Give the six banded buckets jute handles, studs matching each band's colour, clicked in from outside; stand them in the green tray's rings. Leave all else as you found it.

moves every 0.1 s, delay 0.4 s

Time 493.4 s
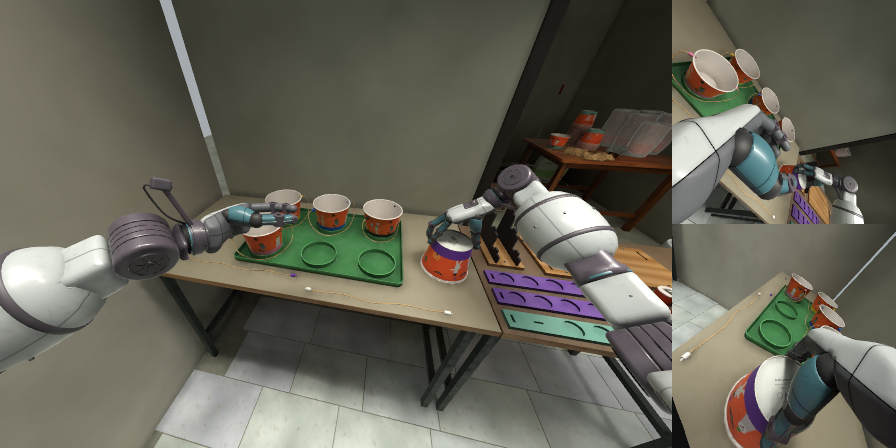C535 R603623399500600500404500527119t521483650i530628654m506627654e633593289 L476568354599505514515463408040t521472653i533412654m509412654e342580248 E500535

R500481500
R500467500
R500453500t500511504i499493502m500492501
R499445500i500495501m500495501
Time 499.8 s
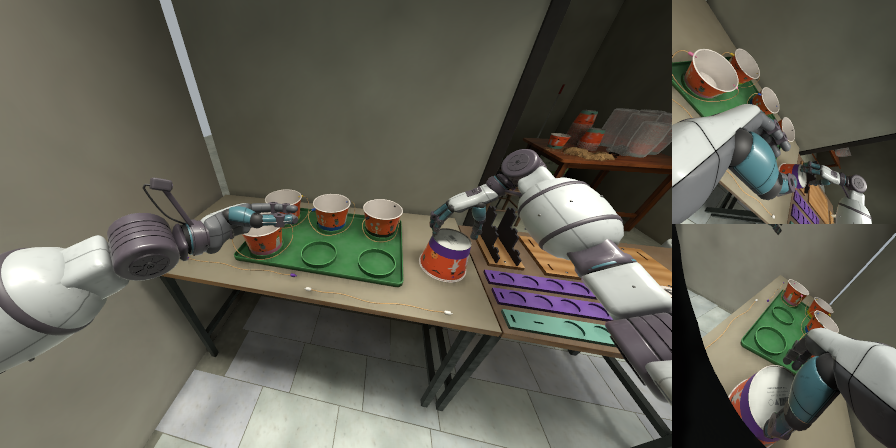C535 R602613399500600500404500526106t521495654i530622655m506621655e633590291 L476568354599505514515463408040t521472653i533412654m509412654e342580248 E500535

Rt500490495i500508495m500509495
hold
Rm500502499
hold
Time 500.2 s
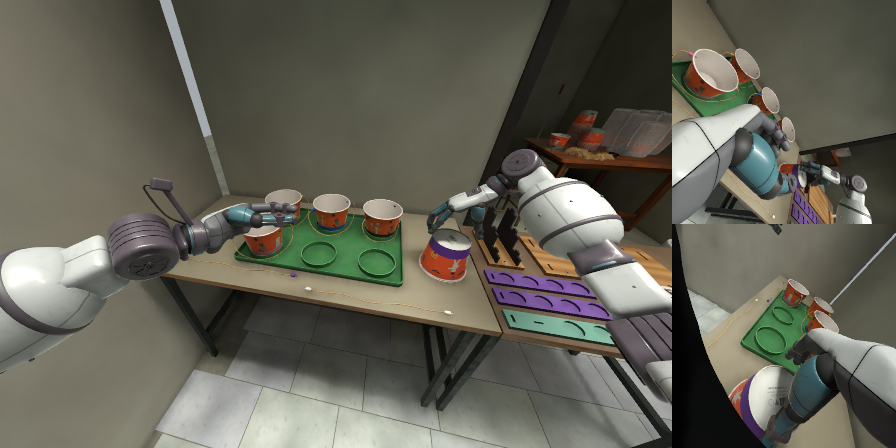C535 R602613399500600500404500526119t521481649i530634651m506635652e633590291 L476568354599505514515463408040t521472653i533412654m509412654e342580248 E500535

Rt500503501i500499501m500499501
R500502501t500508504i500496503m500496503
R500506501500501500500i500495503m500495503
R500512502500502500500t500507503i500493504m500494503
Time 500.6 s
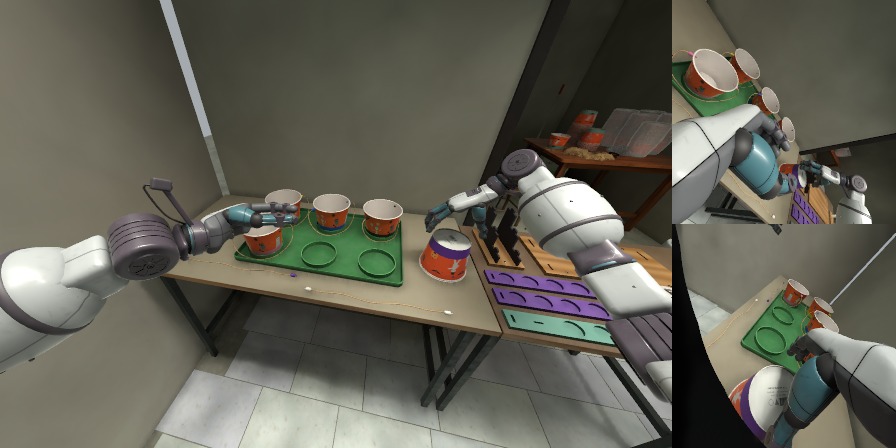C535 R602613399500600500404500526119t521475646i530639648m506640649e633590291 L476568354599505514515463408040t521472653i533412654m509412654e342580248 E500535

R501518502t500506503i500493504m500494503
R501519502i500493503m500495503
R501518501t500504502i500493503m500495502
R500513500t500505501i500495501m500495500
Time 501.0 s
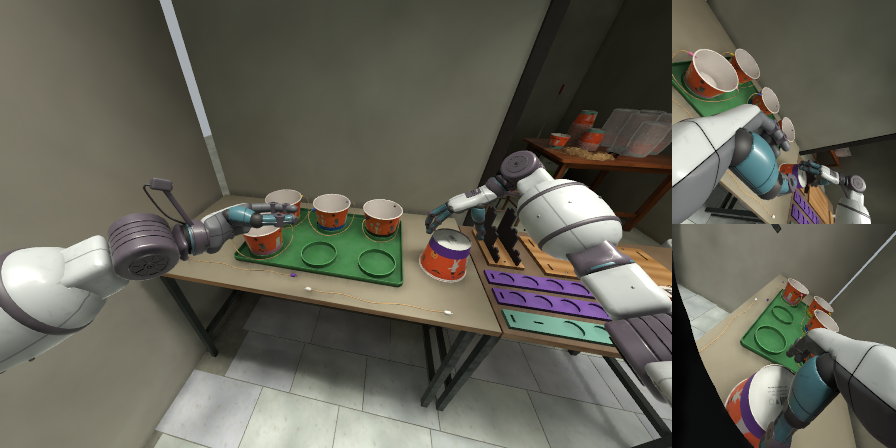C535 R602615399500600500404500528119t521482650i530635651m506635652e633591291 L476568354599505514515463408040t521472653i533412654m509412654e342580248 E500535

R500508500t501500500i501500500m500495500
Rm500499500
Rt501508503i500496502
Rt500512504i499493502m500498501
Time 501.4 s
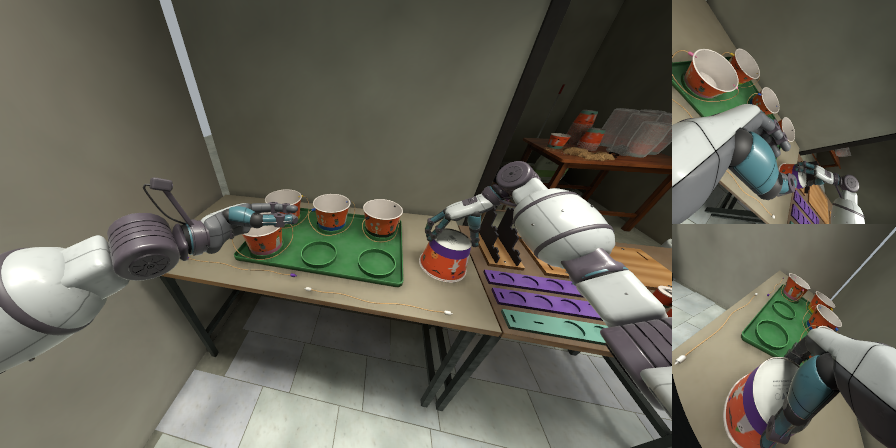C535 R602622400500600500404500528119t521485651i530628654m506629654e632594290 L476568354599505514515463408040t521472653i533412654m509412654e342580248 E500535

R500502500500501500500t499513504i499491503m500497501
Rt500509503i499493502m500498501
Rm500499500
hold
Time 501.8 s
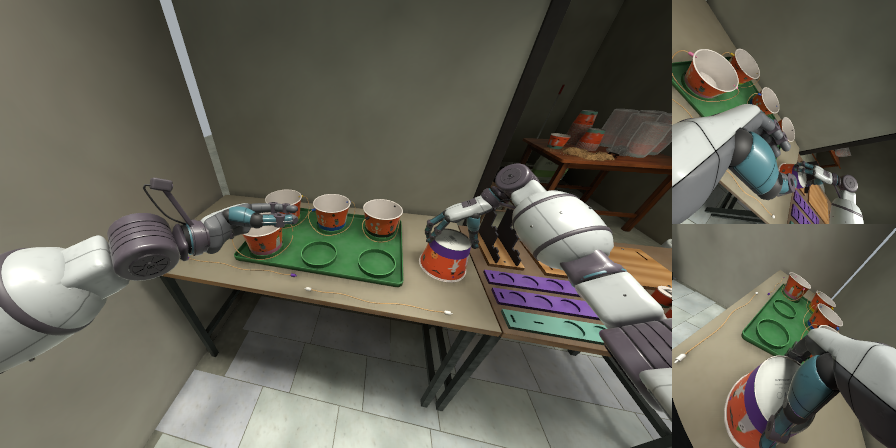C535 R602623400500600500404500528119t522485651i530629654m506629654e632594290 L476568354599505514515463408040t521472653i533412654m509412654e342580248 E500535

hold
R500498500
R500493500
R500481501
R500468501t500509503i500493502m500497501
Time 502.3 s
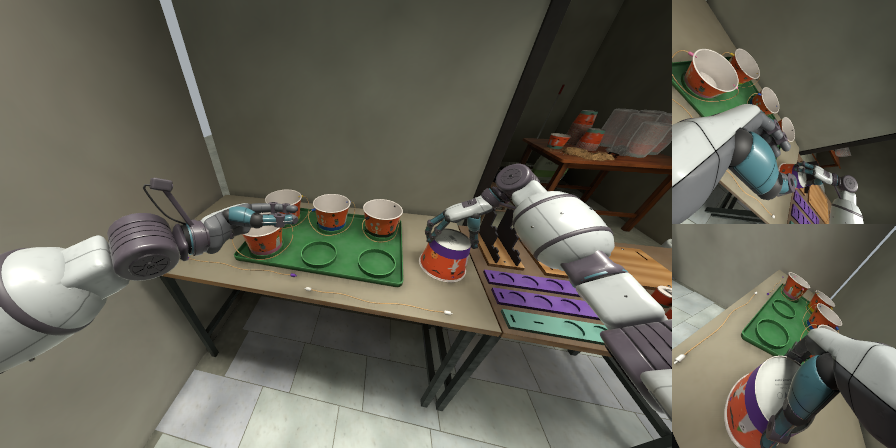C535 R602623400500600500404500529119t521486652i530628654m506628654e632594290 L476568354599505514515463408040t521472653i533412654m509412654e342580248 E500535

R500454500e504480508
R499445499t500510503i500492502e504475510 L500500500
R496441499498503500500
R491445499494507499500 L500500500
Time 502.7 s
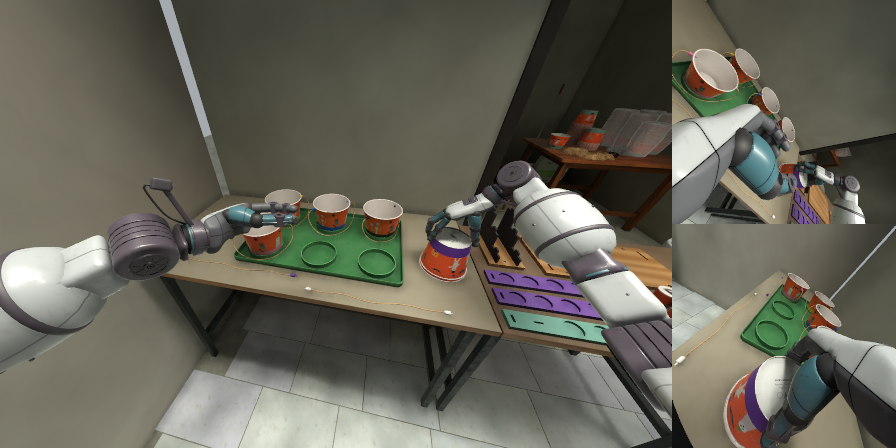C535 R602617400500600500404500529119t521487652i530627654m506628654e632591291 L476568354599505514515463408040t521472653i533412654m509412654e342580248 E500535

R481457497488515497500
R472468495482523497500
R465478494477528497500e490483515
R462482493475531498500e493480513
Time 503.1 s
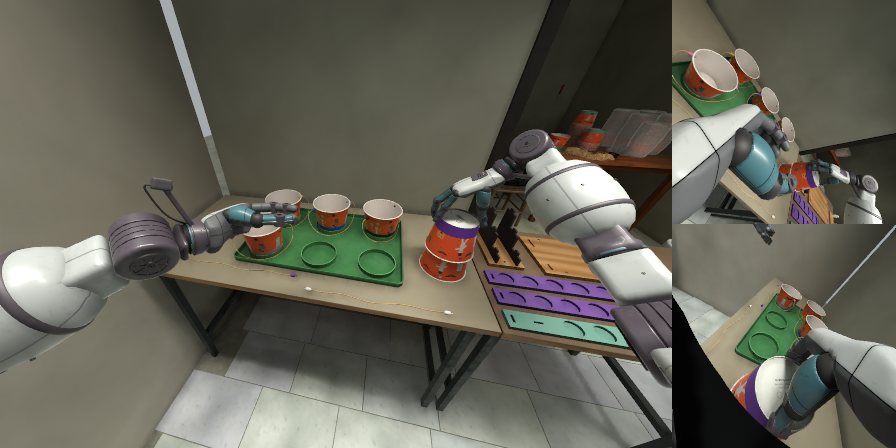C535 R601594400500600498405501532118t521488652i530626655m506628655e633581296 L476568354599505514515463408040t521472653i533412654m509412654e342580248 E500535

R462484492474533501500m500497500e498479509
R463485491474534505500e499486505
R464487490475534508500t500508502i499492502m500496500e498499502
R464489489476534511500e499512497 L501500500
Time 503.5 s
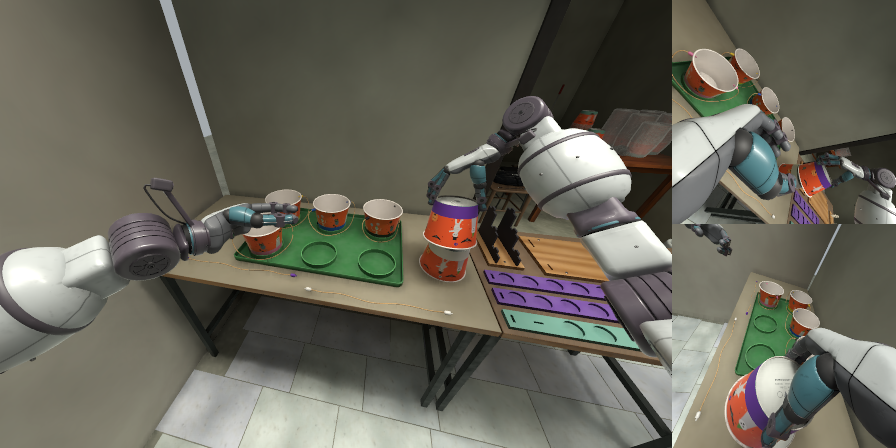C535 R588581396499595470422518559116t521490653i530625655m506627655e629573303 L476568354599505514515463408040t521472653i533412654m509412654e342580248 E500535

R464495488477534514500e504524489 L505501501
R464500487479534517500e510532480 L510500502
R463506485481533520500e515541470 L518500502
R463509484484533522500 L522501503500499501500
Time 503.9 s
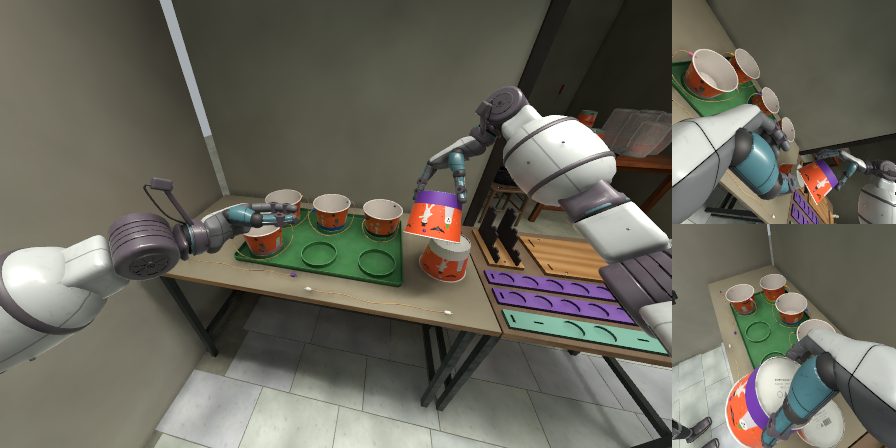C535 R571574391470577443454541579115t521490653i530624655m506626655e628572304 L476568354599505514515463408040t521472653i533412654m509412654e342580248 E500535

R462512483487533524500 L519501502
R462511483490533525500 L512500502
R461510482492530524500 L506500500
R461508482494527522500
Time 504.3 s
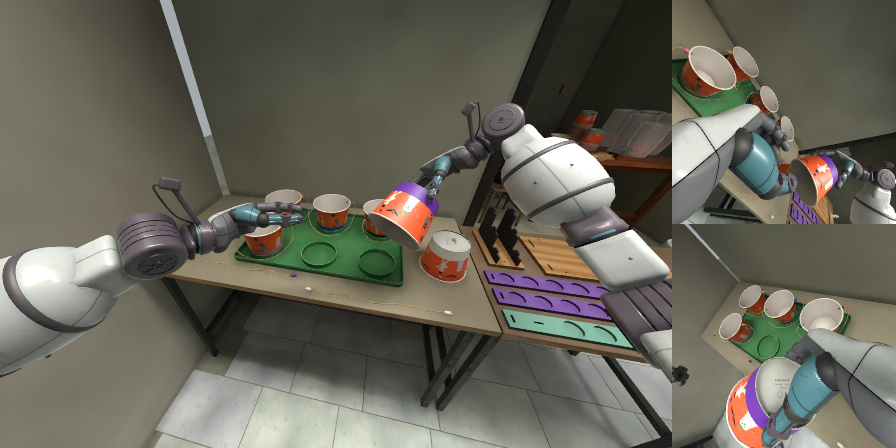C535 R553573385427547449481557580114t521490653i529624655m506625655e633587293 L481568355599505514515463408040t521472653i533412654m509412654e347586254 E500535

R468506485496519516500 L499500500
R477505490498511509500
R488502496500505504500
R496502499
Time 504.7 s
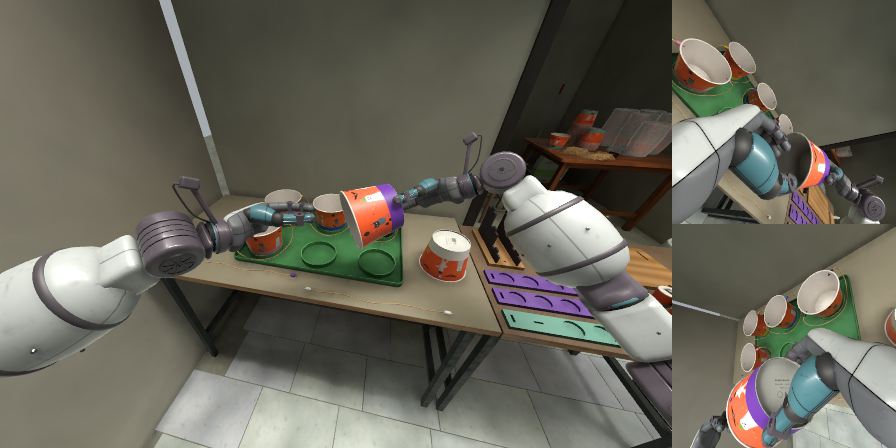C535 R536576379402512485496565576113t521491653i529623655m506625655e638606274 L486569355599506514516463408040t521472653i533412654m509412654e349590257 E500535

R500500500500500501500
hold
hold
hold
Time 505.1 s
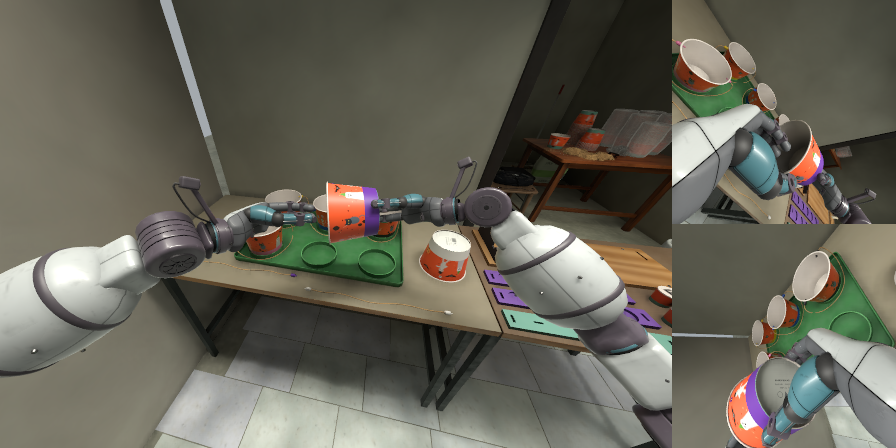C535 R527577376400500499500567575113t521491653i529623655m506625655e637611269 L486569356599506514516463409040t521472653i533412654m509412654e349590256 E500535

hold
R500501501
hold
hold
hold
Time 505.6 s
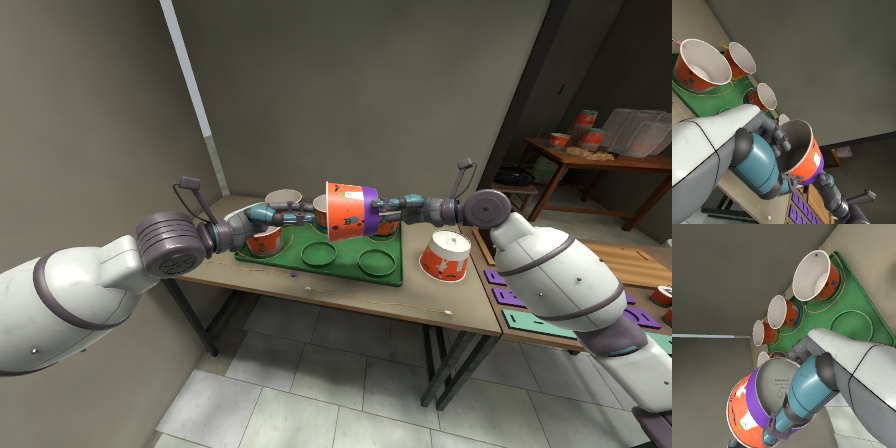C535 R527577376400500499499567574112t521491653i529623655m506625655e637611269 L486569356599506514516463409040t521472653i533412654m509412654e349590256 E500535

L506502501501500499500t500496500i500503500m500503500
L514504503501499498500t500494500i500504500m500505500
R500501500 L523505505500499497500i500504500
L528504506500499497500t500495500i500504500m500505500
L527503505t500496500i500504500m500505500e524523518
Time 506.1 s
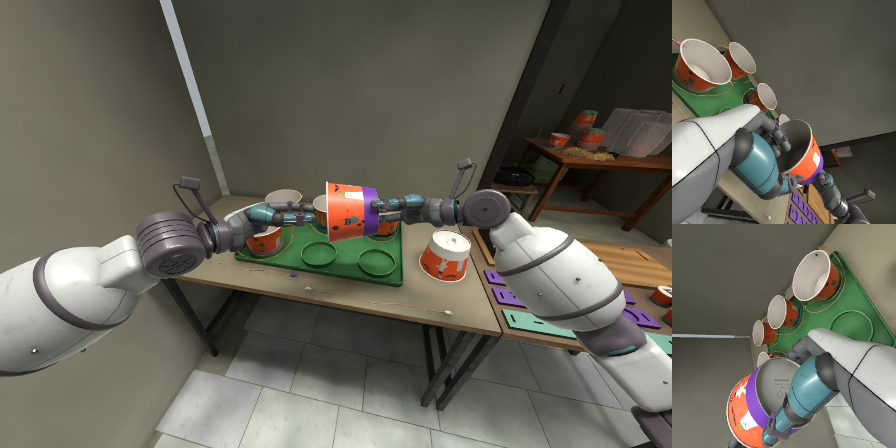C535 R527577377400500499499567574112t521491653i529623655m506625655e637611269 L486569356599506514516463408040t521472653i533412654m509412654e350591257 E500535

L521501503t500496500i500504500e518515515
L511500501501499500500t500496500i500505500m500505500e510508509
L504501500t500495500i500505500m500505500e504504503
L501500500t500495500i500505500e502501501
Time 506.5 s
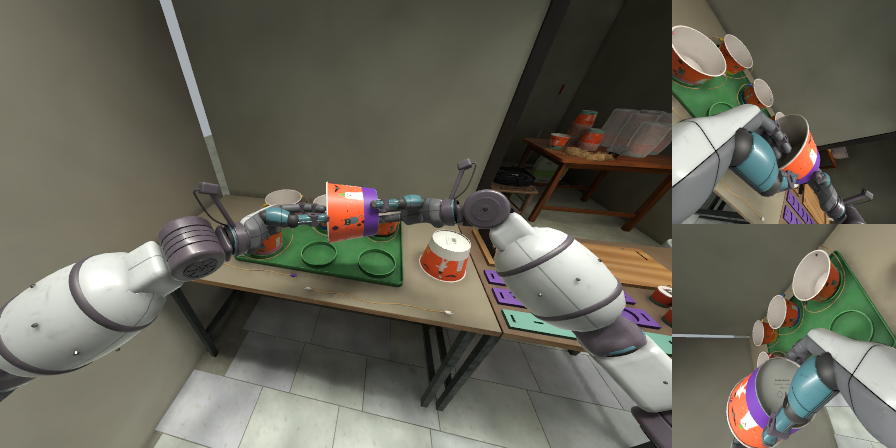C535 R527578376400500499499567574112t521491653i529623655m506625655e637611269 L496571358599502515515463408028t522466653i533417654m509417654e360602264 E500535

Lt500495500i500505500m500505500e501500500
Lt500495500i500505500m500505500
Lt499495500i500505500m500505500
Lt499495500i500505500m500505500
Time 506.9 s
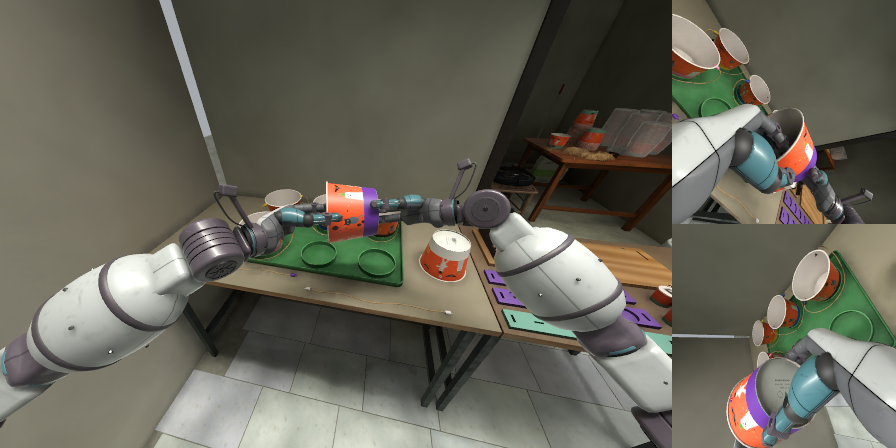C535 R527577376400500499499567574112t521491653i529623655m506625655e637611269 L500571358599502516516464408017t522461653i533423655m509423654e362604266 E500535

Lt500495500i500501500m500505500
Lt500495500i500499500m500505500
Lt500499500i500502500m500500499
Lt500497498i500504499m500501499
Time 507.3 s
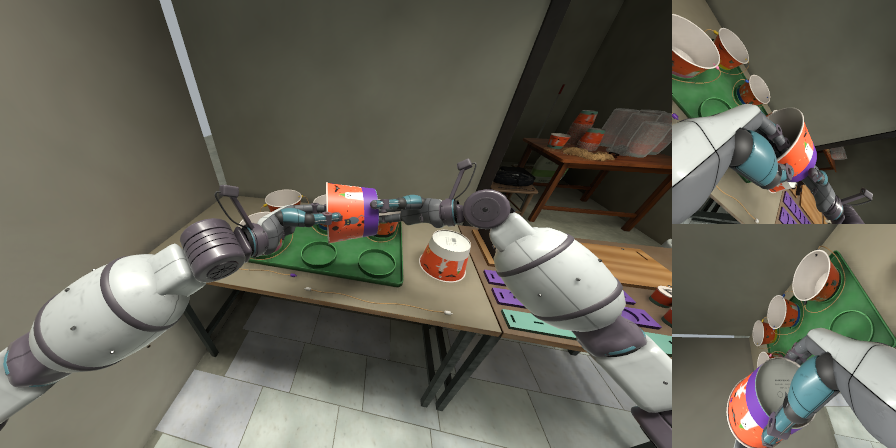C535 R527578376400500499499567574112t521491653i529623655m506625655e637611269 L500571358599502516516464408006t522455654i534428655m509429654e362604266 E500535

Lt501494497i499506498m500502498
Li499504498m500502499
L500499499i499504499m500502499
hold
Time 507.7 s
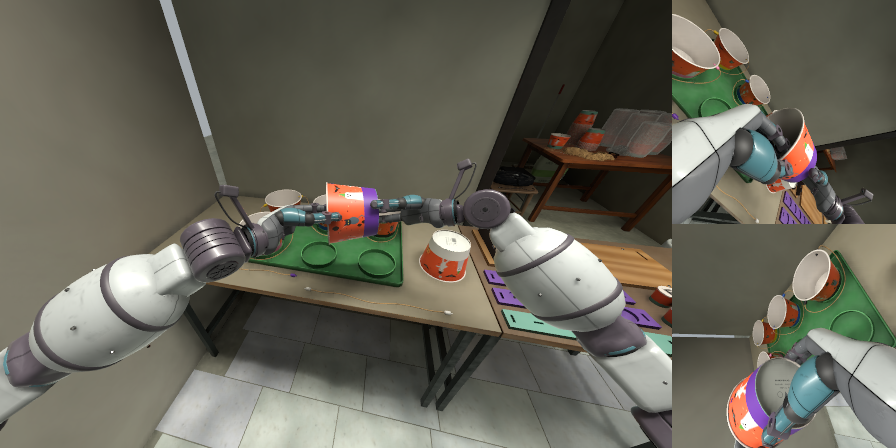C535 R527578376400500499499567574112t521491653i529623655m506625655e637611269 L500571358599502516516464408000t521451654i534429655m509432654e362604266 E500535

Lt500496499
hold
hold
Rt500504501i500497500m500499500
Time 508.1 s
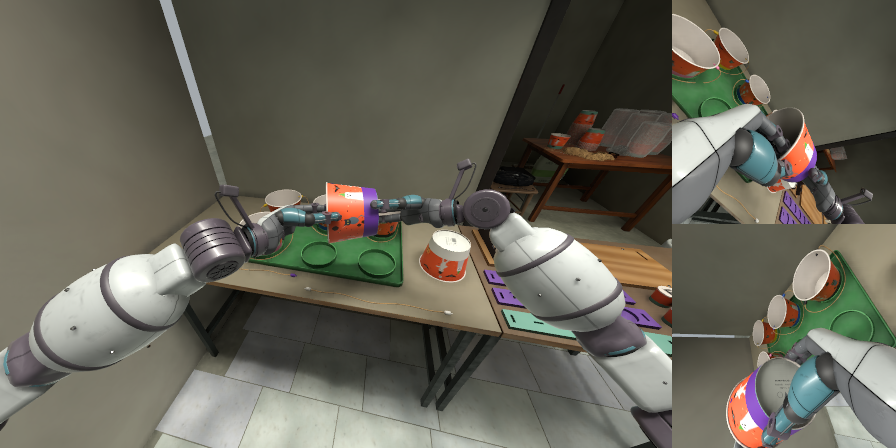C535 R527577376400500499499567574113t521490653i529623655m506625655e637611269 L500571358599502516516464408000t522450652i534430655m509433654e362604266 E500535

Rt500499500i500500501m500501500
Ri500501500
Ri500501500m500501500
Rt500501500m500501500
Rt501500500i499500500m500501500
Rt501496498i500504498m500505499
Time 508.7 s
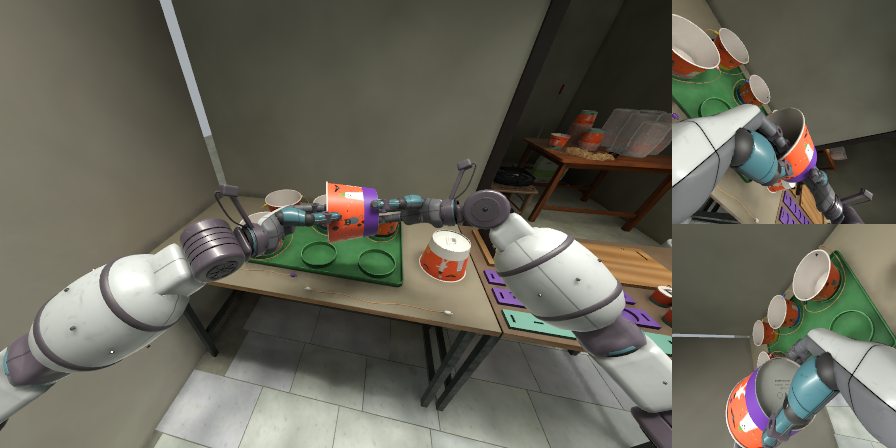C535 R527578376400500499499567574116t520488652i529624655m506626655e637611269 L500571358599502516516464408000t522450653i533431655m509433653e362604266 E500535

Rt501492496i500509496m500510497
Rt501486492i501516491m500514493
Rt500488493i501515491m500512492
Ri500509494
Rm500503498
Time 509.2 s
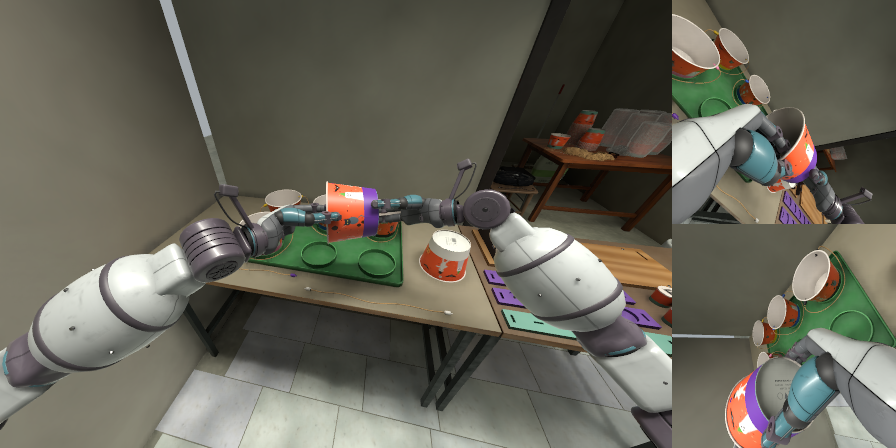C535 R527578377400500499499567574119t521486651i529628654m506630654e637611269 L500571358599502516516464408000t522450653i533432655m509433653e362604266 E500535

Ri500500501
R501500500i500499501
R506500500
R514500500
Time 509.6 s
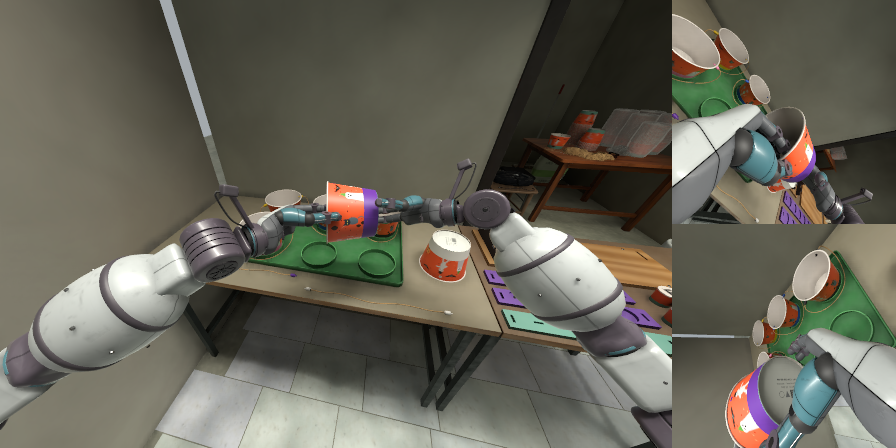C535 R527578376400500499499567574119t522473644i530643645m506643646e637611269 L500571358599502516516464408000t522450653i533432655m509433653e362604266 E500535

R524500500500500499500 L497500500
R534501500500499498500 L492500499
R538501500501496494500 L487502501500500504500
R536502499502491488500 L484506505500499511500
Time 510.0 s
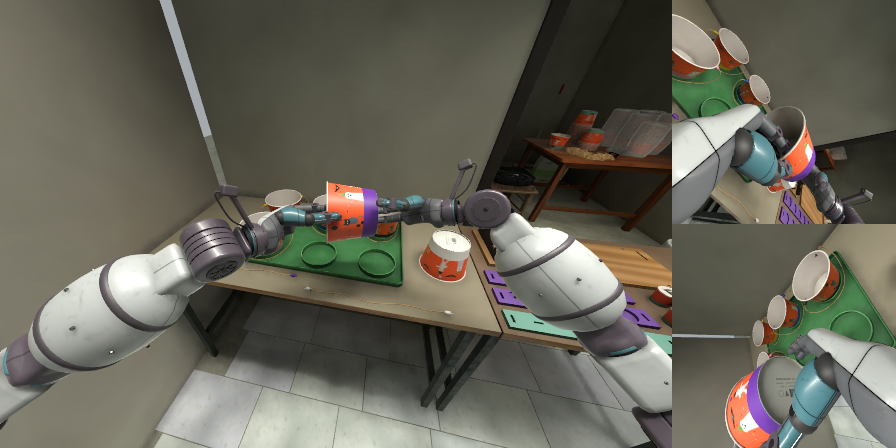C535 R529577376400500499499567574119t521473644i530642646m506643647e639611268 L500571358599502516516464408000t522451653i533431655m509433653e362604266 E500535

R531504499503486480500 L486512513500498520500
R526507498504482473500 L493519521500498529500
R522507498507479470500 L500522527500497535500e516474545
R521508498509478469500 L504524529500496538500e527475553
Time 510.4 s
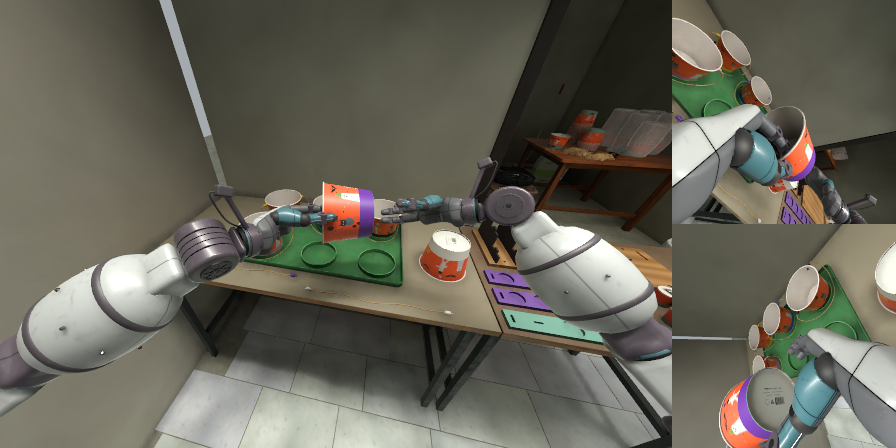C535 R543578376400506495501566575119t521473644i530642646m506643647e645605265 L496571359598506517518464408000t522451653i533431655m509433653e358599265 E500535

R520508497512478469500 L506524530501496540500e535478555
R520507495514479470500 L507524529502496540500t500494498m499503499e541479555
R519509493517479471500 L508526528503495540500t500493498i500504499e546480553
R518510492519478473500 L509527528503495540500e549482549
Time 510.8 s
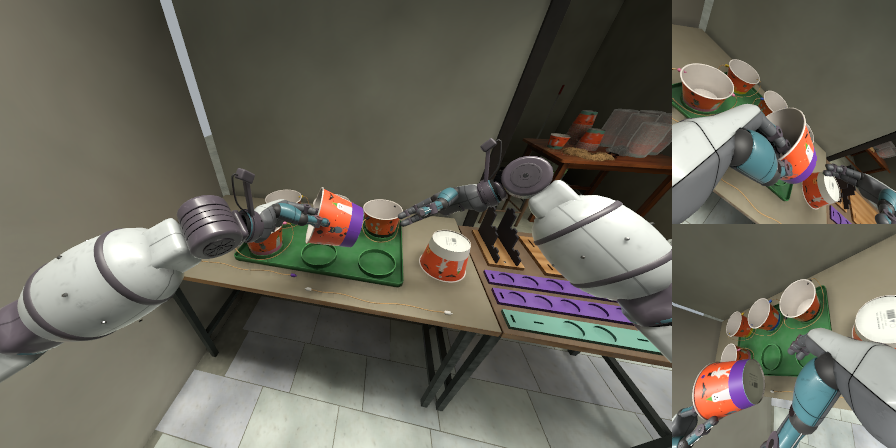C535 R554583374415544472503558581119t521473644i530642646m506643647e647591275 L494581368586547520535476409000t522451653i533431655m509433654e364588281 E500535

R518509492521478475500 L510528528504495539500e553482545
R519511491522479477500 L510533526504495539500m500504498e554484540
R520512490522480480500 L509534523504496535500e550489532
R521513489521482484500 L508533520504497527500e542495523
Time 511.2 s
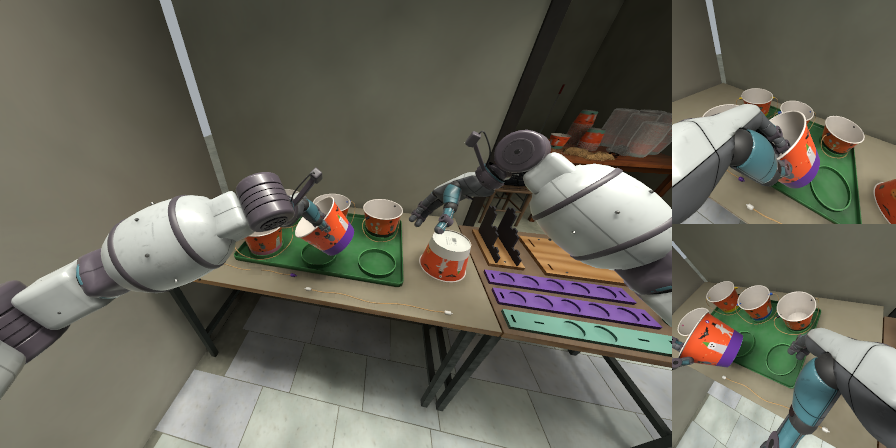C535 R564588372453581465497538593119t521473644i530642646m506643647e648582278 L494594380546585526547502412000t522450653i534432655m508433654e382580302 E500535

R520512490517486488500 L505529515503498518500e529500513
R516510493510491493500 L503521509502499509500
R510506496505496497500 L501511505t500494498
Lt500496499i499502499m500503499
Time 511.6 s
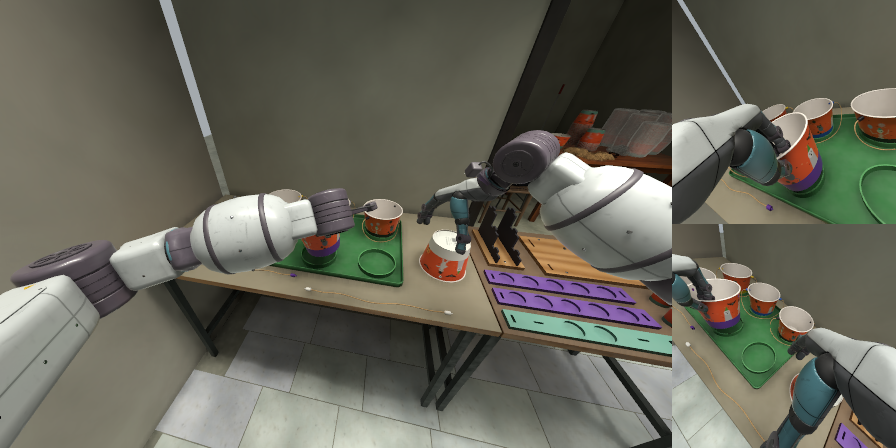C535 R574594369490599486476511596119t521473644i530642646m506643647e656579268 L495608391496595532544530415000t522450653i534432655m509433654e401575316 E500535

R501501500500500500500 L500501500500500500500
R500500500
hold
hold
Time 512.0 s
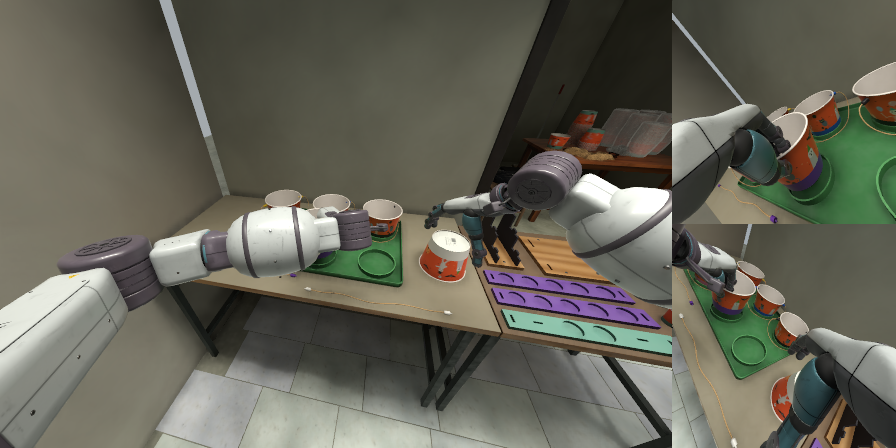C535 R581598367501600500465500594119t521473644i530642646m506643647e661577260 L496616396484593533541537417000t522450653i534432655m509433654e405576318 E500535

hold
hold
hold
Rm500498500
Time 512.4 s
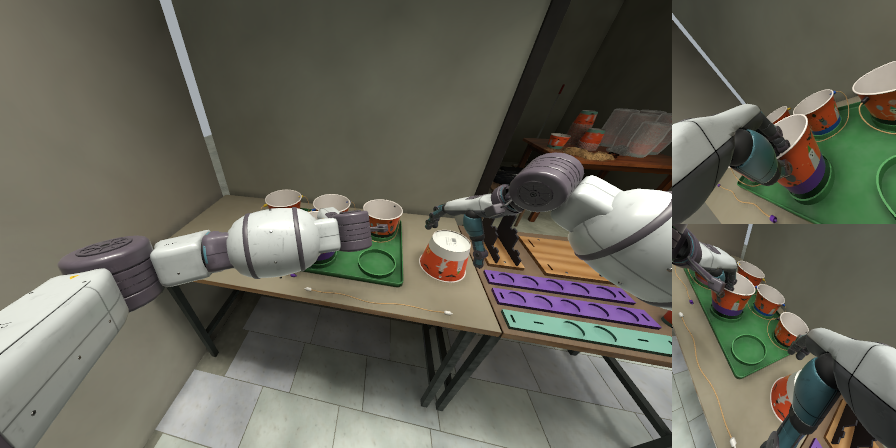C535 R581598367501600500465500594119t521473644i530642646m506643647e661577260 L496616395484593533541537417000t521451653i533432655m509432654e406576318 E500535

Rt500503503i497497503m500480502
Rt501507505i494492505m501437489
Rt502513507i493488506m502419462
Rt501511506i494489505m503435446
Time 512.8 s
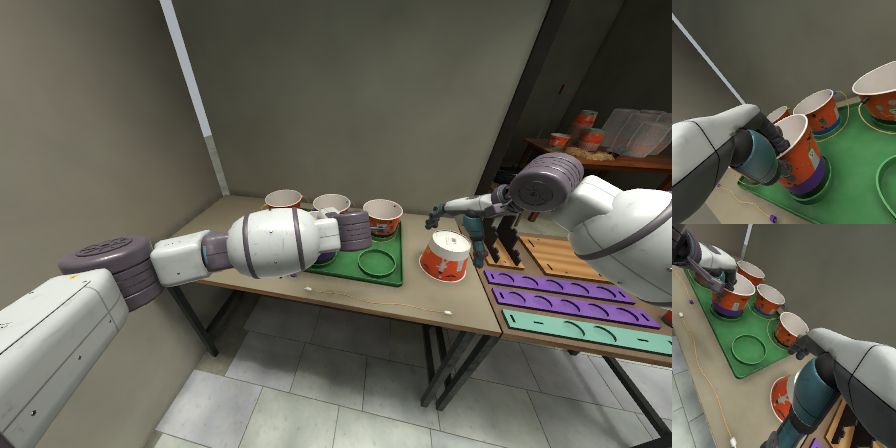C535 R581598367501600500466500594119t521473644i530642646m506643647e661577260 L496616395484593533541537417000t521451653i533432655m509432654e406576318 E500535

Rt499507504m502470457
hold
Rm500499494
hold
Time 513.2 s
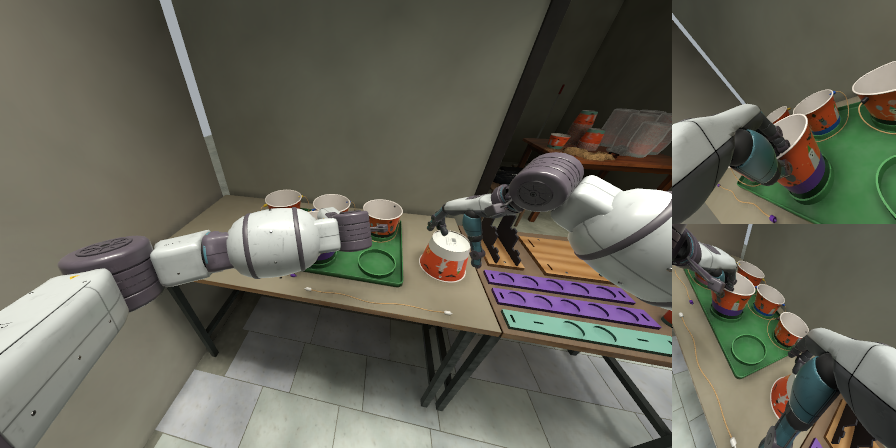C535 R581598367501600500466500594100t522481649i524634651m507570626e661577260 L496616395484593533541537417000t521451653i533432655m509432654e406576318 E500535

Rm500500499
hold
hold
Li500502499m499504497
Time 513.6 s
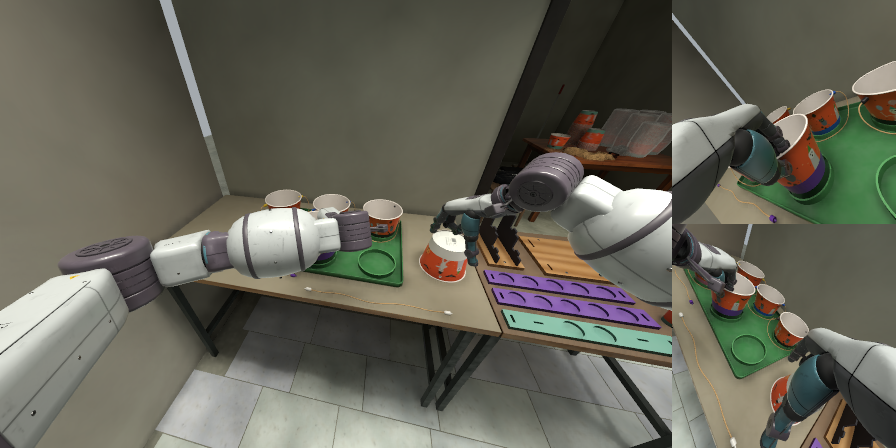C535 R581598367501600500466500594086t521486651i521629653m508555594e661577260 L496616395484593533541537417000t521451653i533432655m509432654e406576318 E500535

hold
hold
hold
hold
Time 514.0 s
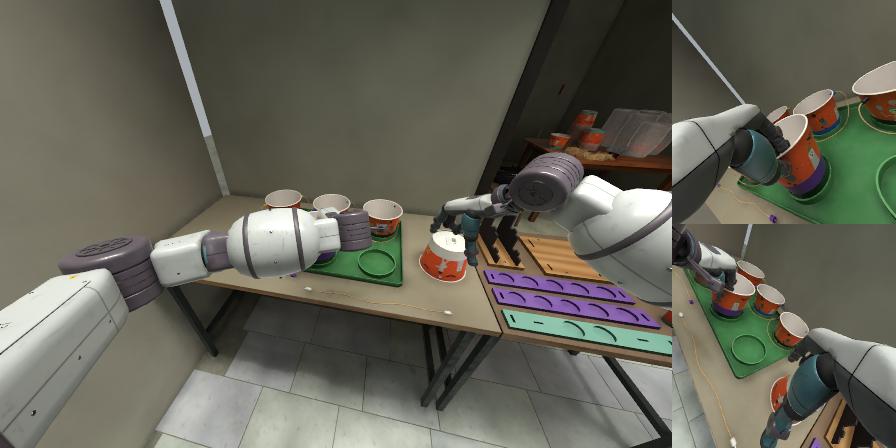C535 R581598367501600500466500594085t521486651i521629653m508555593e661577260 L496616395484593533541537417000t521451653i533432655m509432654e406576318 E500535

hold
hold
hold
hold
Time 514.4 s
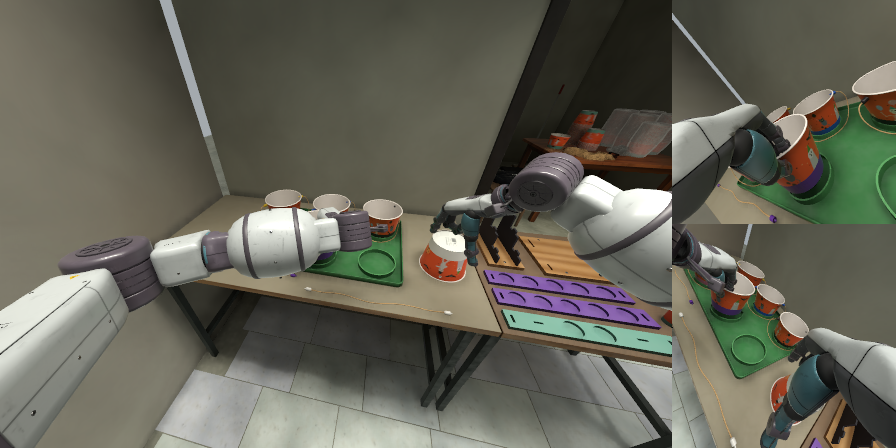C535 R581598367501600500466500594085t521486651i521629653m508555593e661577260 L496616395484593533541537417000t521451653i534432654m508433653e406576318 E500535

hold
hold
hold
hold
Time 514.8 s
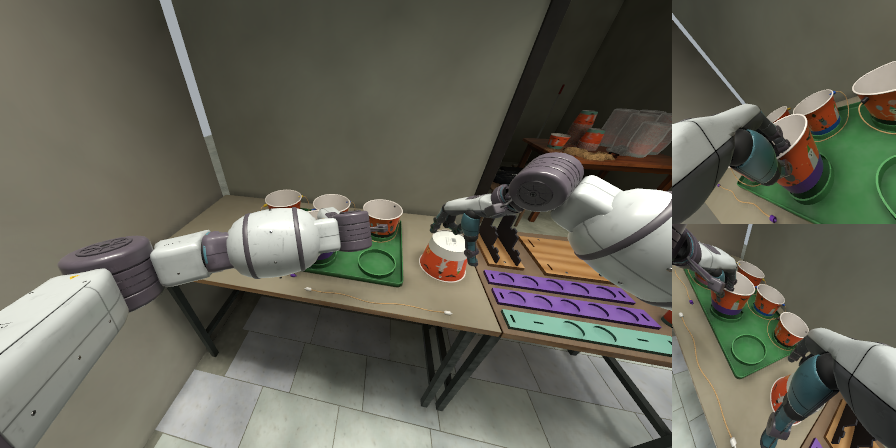C535 R581598367501600500466500594085t521486651i521629653m508555593e661577260 L496616395484593533541537417000t521451653i534432654m508433653e406576318 E500535

hold
hold
hold
hold
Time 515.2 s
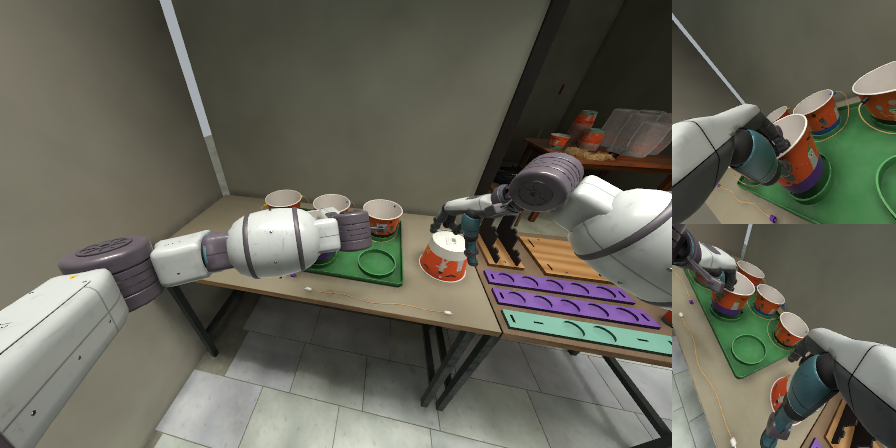C535 R581598367501600500466500594085t521486651i521629653m508555593e661577260 L496616395484593533541537417000t521451653i534432654m508433653e406576318 E500535

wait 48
Li499503499m500503499
hold
hold
hold
Rt500507502i500491502 L500504502
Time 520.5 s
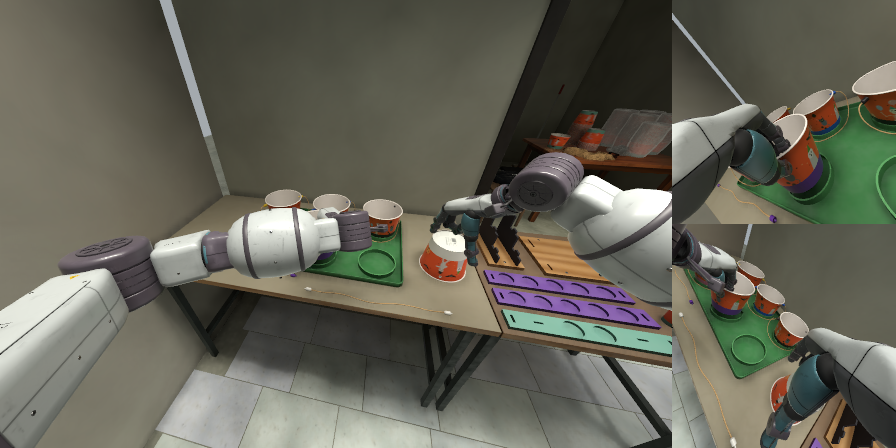C535 R581598367501600500466500594085t521486651i521629653m508555593e661577260 L496616395484593533541537417000t521451653i534432654m509433653e406576318 E500535

Rt500510502i500488502 L500508503
Rt500513501i500486501 L499514503500500499500
Rt500511500i500488500 L499517503
Rt500507500i500489500 L499519502e500507498
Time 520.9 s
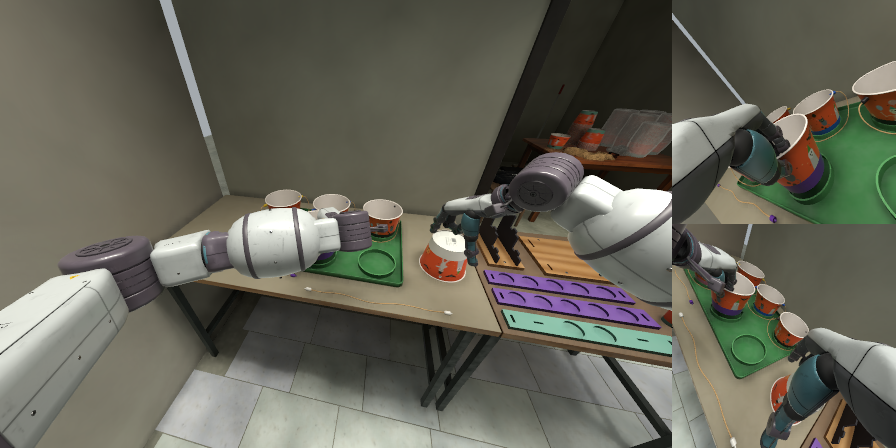C535 R581598367501600500466500594084t521487652i521627653m508555593e661577260 L496616396484593533541537417000t521451653i533432654m509432654e406577318 E500535

Ri500489498 L501517501e500505499
Rt500487498i501489492 L501511500
Ri502489486 L500505500
Ri503491483 L500502500
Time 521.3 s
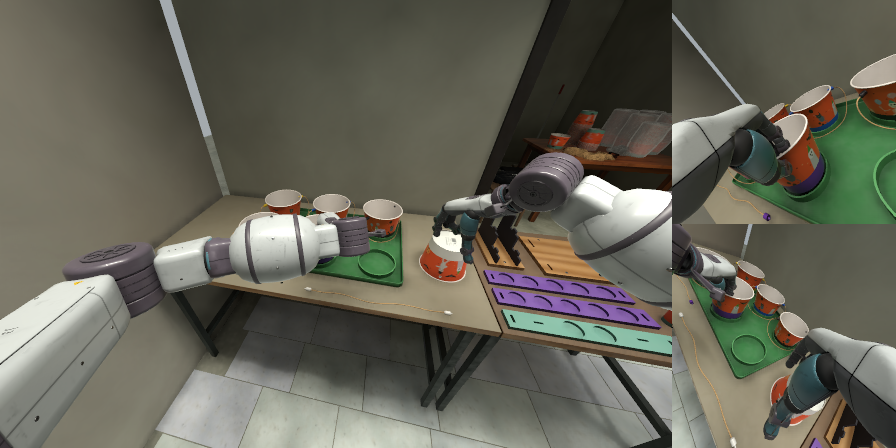C535 R581598367501600500466500594059t521503655i521610655m508555593e661577260 L496623397484593533541537416000t521451653i533432654m509432654e406580317 E500535

R500500500i502491488 Lt499494498m500504498
Ri502491494 Li499504499m500505498
Ri501490499 Lt500493498
Ri501495500
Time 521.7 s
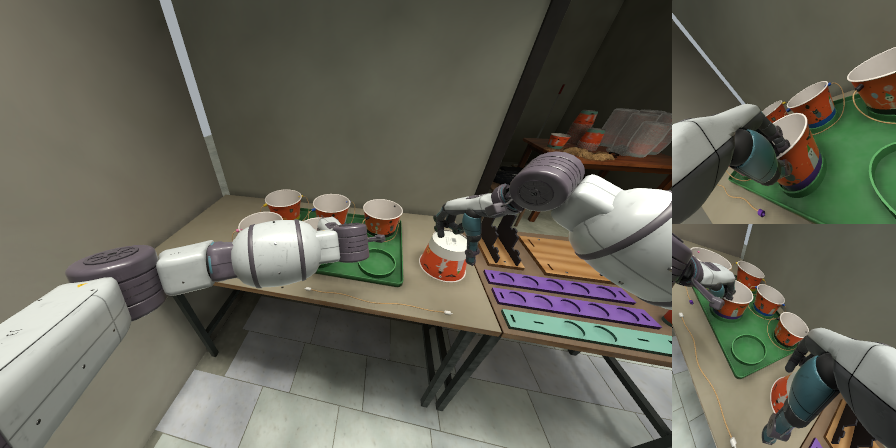C535 R581597367501600500466500594064t521490653i524595641m508555593e661577260 L496626397485593534541537417000t521451653i533432654m509433654e406581317 E500535

Ri501495500
Rt500503501i500499500
Rt500507502i500497499m500500498
Rt500504500i500497500m500499500
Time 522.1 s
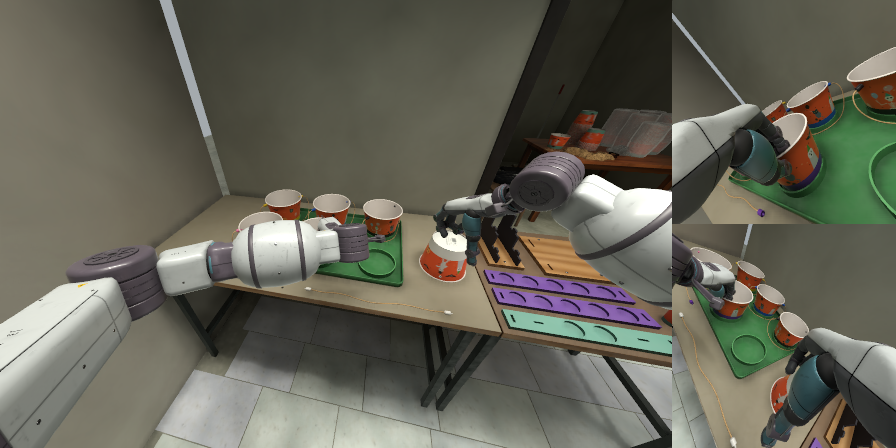C535 R581598367501600500466500594059t522490653i525584635m508555593e661577260 L496626397485593534541537417000t521450653i533432655m509433654e406581317 E500535

Rt500505500m500499500
Rt500506499m500500501
Rt500508499
Rt500508500
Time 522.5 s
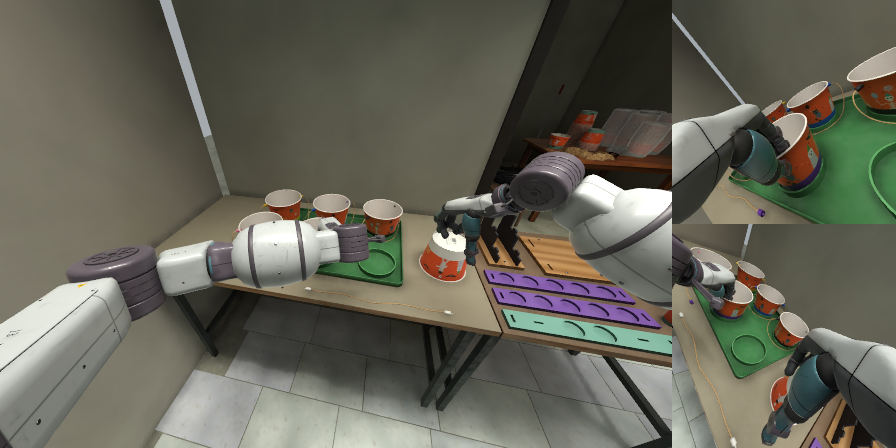C535 R581598367501600500466500594053t522495654i526581635m508554592e661577260 L496626397485593534541537417000t521450653i533432655m509433654e406581317 E500535

Rt500508500
Rt500507500
hold
Rt500505499
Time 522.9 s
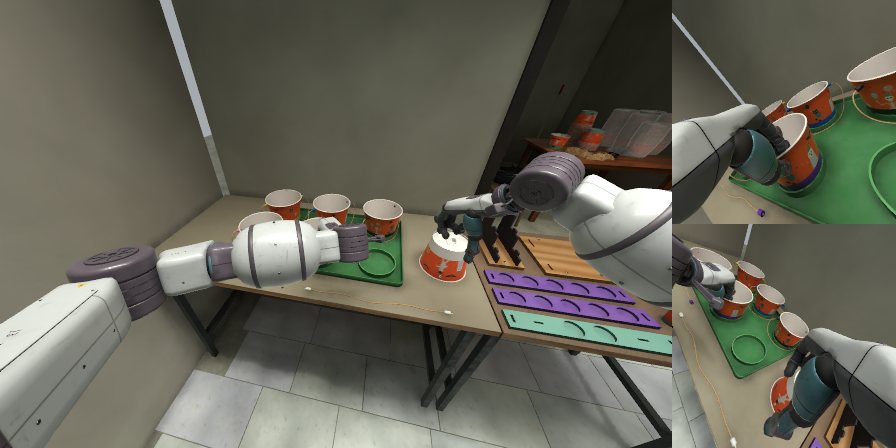C535 R581597367501600500466500594044t522503653i526580635m508554593e661577260 L496626397485593534541537417000t521450653i533432655m509433654e406581317 E500535

Rt500503500
Rt500503499
Rt500505493
Rt502509485
Rt502511482
Rt501511486
Rt501510493
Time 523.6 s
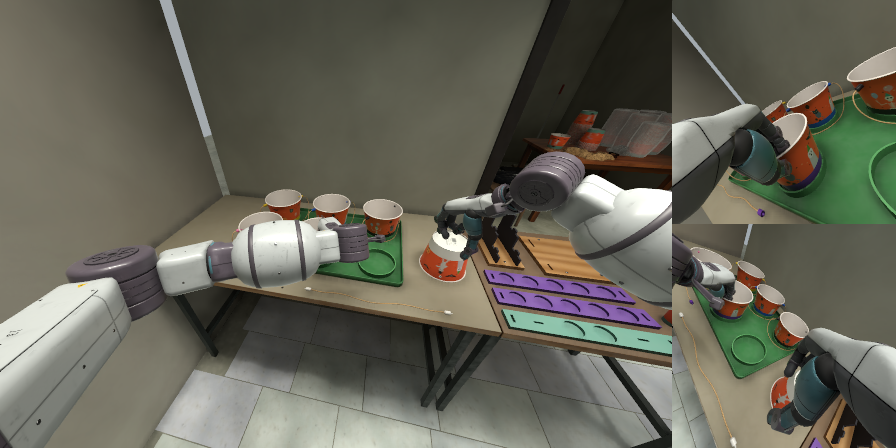C535 R581597367501600500466500594034t522512653i526580635m508554593e661577260 L496626397485593534541537417000t521450653i533432655m509433654e406581317 E500535

Rt500509498
Rt500507500
Rt500504500
Rt500503500
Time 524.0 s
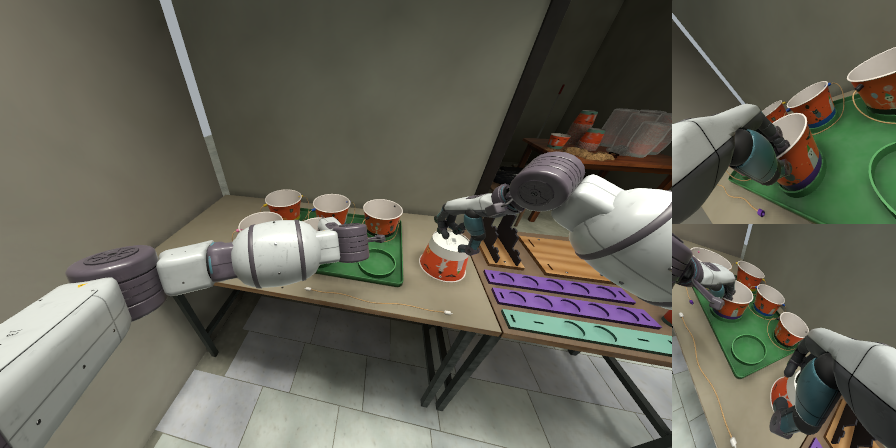C535 R581597367501600500466500594021t524526634i526580635m508554593e661577260 L496626397485593534541537417000t521450653i533432655m509433654e406581317 E500535

L500500500
Rt500500499i500498499m500500499
Rt501502498i501496498m500500496
Rt501504498i501495498 Lm499505497
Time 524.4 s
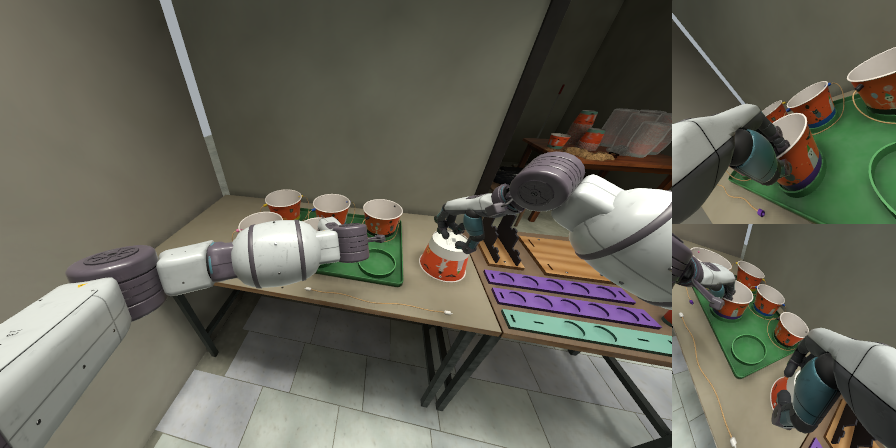C535 R581597367501600500466500594012t524534634i526580635m508554593e661577260 L496626397485593534541537417000t521450653i533432655m509433654e406581317 E500535

Rt500500501i500502501m500500499 Lt500496499i500502499m499504498
Rt499500501m500500503 Lt500499500i500501500m500501500
Lt500501500i500499500m500499500
hold
Lt500501500i500499500m500499500
